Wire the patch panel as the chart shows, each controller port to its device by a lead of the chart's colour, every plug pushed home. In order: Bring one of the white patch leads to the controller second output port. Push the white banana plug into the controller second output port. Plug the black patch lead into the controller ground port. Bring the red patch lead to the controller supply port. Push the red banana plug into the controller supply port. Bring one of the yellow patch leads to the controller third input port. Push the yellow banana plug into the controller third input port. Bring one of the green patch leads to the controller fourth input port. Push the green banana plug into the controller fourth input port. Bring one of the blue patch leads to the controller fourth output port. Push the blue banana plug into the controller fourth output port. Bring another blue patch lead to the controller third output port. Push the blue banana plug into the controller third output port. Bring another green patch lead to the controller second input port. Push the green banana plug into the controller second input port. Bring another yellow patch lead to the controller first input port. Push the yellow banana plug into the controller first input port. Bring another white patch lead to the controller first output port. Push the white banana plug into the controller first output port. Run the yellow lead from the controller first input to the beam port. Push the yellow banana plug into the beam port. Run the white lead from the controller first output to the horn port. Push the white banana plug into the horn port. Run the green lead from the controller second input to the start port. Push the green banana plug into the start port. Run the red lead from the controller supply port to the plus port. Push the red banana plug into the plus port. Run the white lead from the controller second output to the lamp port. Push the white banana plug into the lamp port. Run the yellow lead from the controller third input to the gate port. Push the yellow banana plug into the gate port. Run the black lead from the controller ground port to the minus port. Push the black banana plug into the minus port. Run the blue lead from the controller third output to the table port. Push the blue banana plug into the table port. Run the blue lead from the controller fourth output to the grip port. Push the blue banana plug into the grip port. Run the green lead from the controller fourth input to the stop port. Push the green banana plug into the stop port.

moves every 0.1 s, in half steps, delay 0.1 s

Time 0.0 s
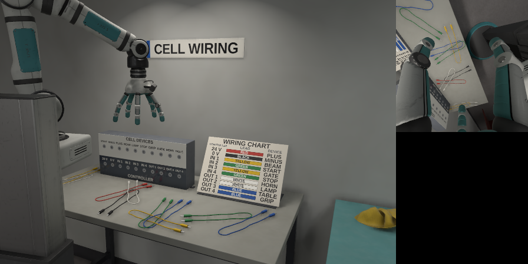C512 R445549557500600500402500522158t500410647i585472647m553573647r447573647l415472647e363447511

hold
Rt500508503i496502502m498497502r503497502l504502502
Rt500537510i482508507m488484507r512485507l518508507
Rt500569507i461516510m475466510r526467510l539517510
Rt500592490i450520508m467456508r534458508l550522508
Rt500580476i454518503m470459502r532460502l545520503
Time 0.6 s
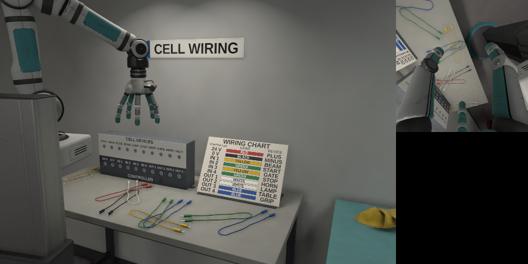C512 R445549557500600500402500522122t500442656i571478653m544560653r457561653l429479653e363447511

Rt500549478m481474499r520475499
Rt500519488i490504499m494493499r505493499l511505499
Rt500506495i496501498m498498499r501498499l499500500
Rt500496503i490502491m497495492r502495492l505499491
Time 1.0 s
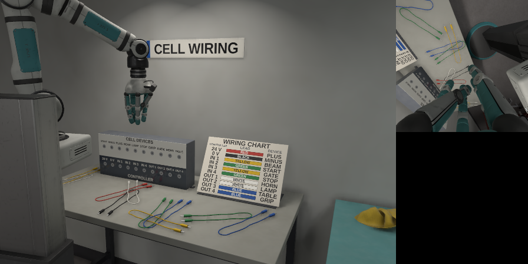C512 R445549557500600500402500522035t500520635i528495656m516523656r486525656l471498656e363447511

Rt500491506i493499474m497494474r505490474l508498474
Rt500480512i499496458m499498459r500496459l505495457
Rt500482511i504495464m503504461r496502463l497494463
Rt500485509i508496476m502506477r497506474l493495476
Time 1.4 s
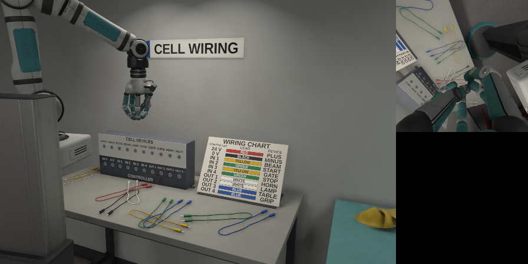C512 R445549557500600500402500522021t500516637i517496633m513515635r488515636l482497633e363447511

Rt500493504i506498491m503505490l497498490
Ri504499496m502503497r498503496l497499496
Ri500500499m500500499r500500499
Ri495502502m497495502r503495502
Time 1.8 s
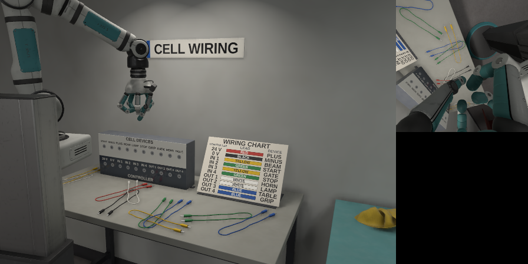C512 R445549557500600500402500522019t500501647i525492609m515521609r485521609l476492609e363447511

Rm497495502r503496502
Ri495502502m497495502r503496502
Ri494501502m496495502r504495502
Ri495501502
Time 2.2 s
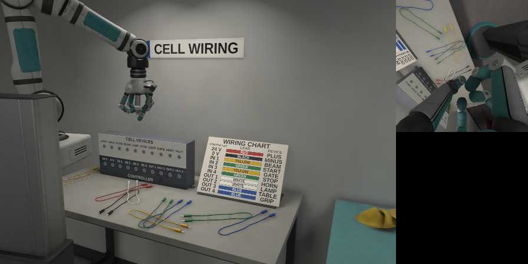C512 R445549557500600500402500522011t500500647i519494611m512516612r488516612l474492609e363447511

Ri496501502m498497502r502497502
Ri499501503m499499503r501499503
Ri500500504m500500504r500500504
Ri501500504m500501504r500500504
Ri501500504m501501504r500501504
Ri501500504m501501504r499501504
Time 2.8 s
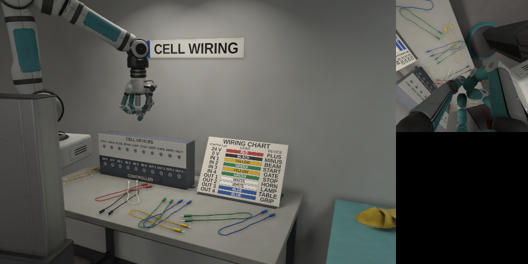C512 R445549557500600500402500522007t500500647i516495617m510514618r490514618l474492609e363447511

Ri501500504m501501504r499501504
Ri501499504m501501504r499501504
R500494500i501499504m501501504r499501504
R500482500i501499504m501501504r499501504e500484500
R502468499i502500504m501501504r499501504e502466501
R502456499i502500504m501502504r499502504e500458500
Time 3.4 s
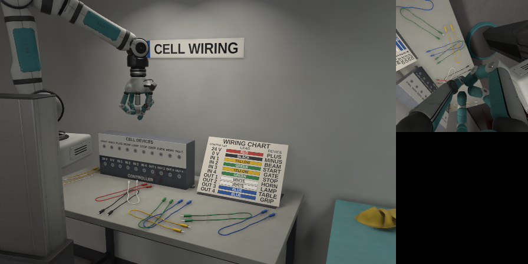C512 R445546557500600500402500522010t500500647i518494624m512516625r488516625l474492609e363444511

R502450499i502500504m501502504r499502504e497460497
R500452500i502499504m501502504r499502504e498460499
R499456498i502499504m501502504r499502504e500458500
R500458500i502499504m501502504r499502504e500458500
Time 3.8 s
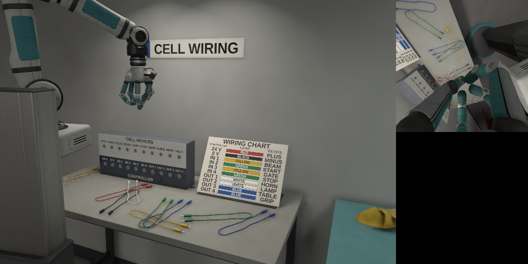C512 R445536557500600500402500522014t500500647i521493629m513518630r487518629l474492609e362435511

R502460499i502499504m502502504r498502504e500458500
R502460499i502499504m502502504r498502504e500458500
R500462500i503499504m502502504r498502504e502458501
R500472500i503499504m502502504r498502504e505458503
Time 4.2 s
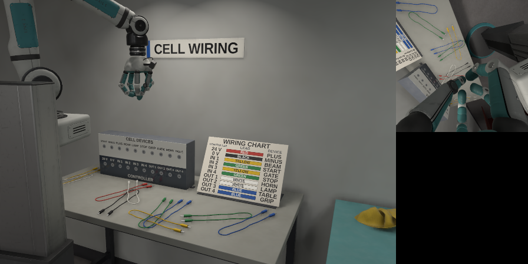C512 R445528557500600500402500522017t500500647i523492634m515520634r485520634l474492609e363428511

R500486500i503499504m502503504r498502504e505474503
Ri503499504m502503503r498503503
Ri503499503m502503503r498503503
R502498499i504499503m502503503r498503503
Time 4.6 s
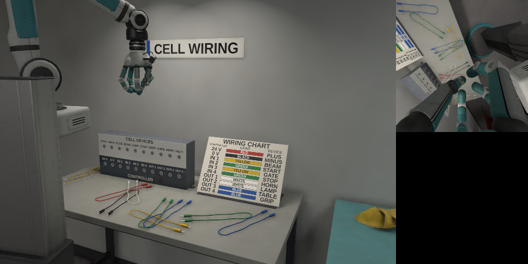C512 R445525557500600500402500522022t500500647i527491638m517523639r483523639l474492609e363422512

Ri504499503m502503503r498503503
Rt500495501i504499503m502503503r498503503
Rt500504495i503499503m502503503r498503503
Rt500516488i503499503m502503503r498503503
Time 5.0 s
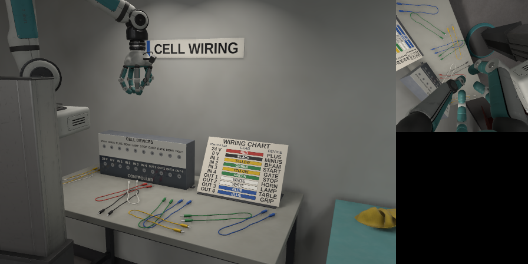C512 R445524557500600500402500522029t500498647i532490642m520527643r480527642l474492609e363422511

Rt500521483i503499503m502503503r498503503
Rt500518482i504499503m502503503r498503503
Rt500511486
Rt500507487
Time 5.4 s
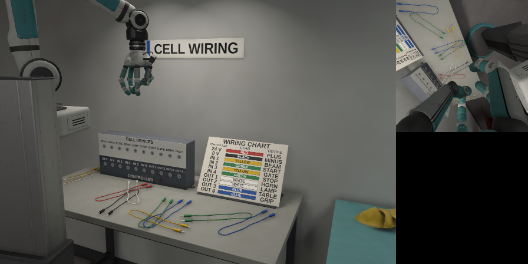C512 R445524557500600500402500522050t500522626i536488646m523531647r477531646l474492609e363422511

Rt500505487
Rt500502491
Rt500501494
Rt500501495
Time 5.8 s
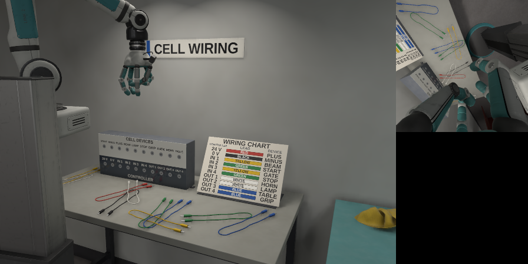C512 R445524557500600500402500522053t500526614i537488647m523532647r477531647l474492609e363422511

Rt500501495
Rt500501495
Rt500501495 B500500499
Rt500501494 B501500490
Rt500501494 B502501474
